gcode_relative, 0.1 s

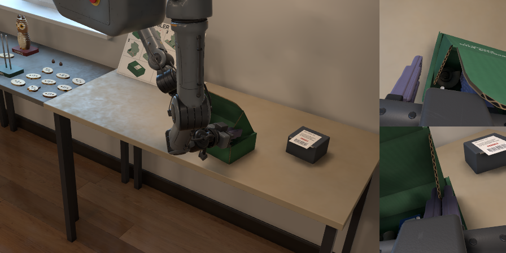R 430 -161 110, 98 -9 -18, -10 -99 -6, 6. L 423 42 146, 73 1 -69, 7 -100 7, 60. Base. Camera -789 -1024 973, 65 58 -50, 69 -72 5

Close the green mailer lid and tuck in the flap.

T1 G91 G1 X0.0 Y0.0 Z0.0 A0.0 B0.0 C0.0 S0.5
T2 G91 G1 X-10.4 Y-0.3 Z10.1 A0.3 B0.0 C-0.7 S60.0
